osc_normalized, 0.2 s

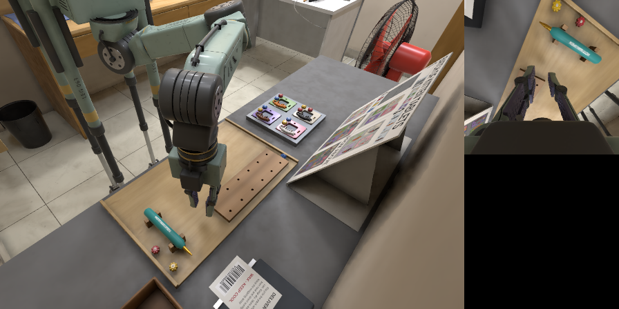R 761 -136 84, 0 1 -100, -84 -54 0, 24. Base. Camera 996 -302 520, -48 50 -72, 70 72 3

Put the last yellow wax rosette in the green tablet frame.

[0.097, -0.269, -0.026, -0.009, 0.012, 0.046, 0.60, 0.000, 0.000, 0.000]
